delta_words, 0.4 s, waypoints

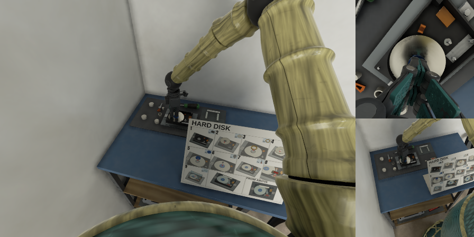R -22 643 661, -1 100 0, 19 0 -98, 0. Base. Head -8 46. Camera 700, 0 72 70, 100 0 0

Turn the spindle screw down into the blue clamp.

R left 1 up 1 near 1 tipaway 0 open 22 B500500500
